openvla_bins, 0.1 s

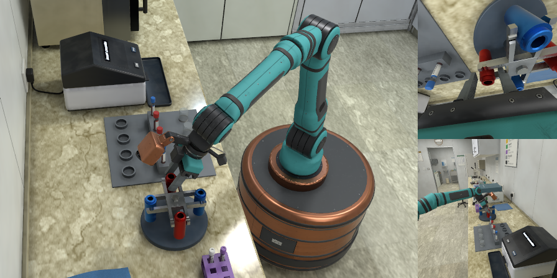R -104 113 1462, -51 67 54, 22 71 -67, 46. Camera 1225, 8 -71 -70

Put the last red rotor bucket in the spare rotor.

128 126 126 128 128 128 107
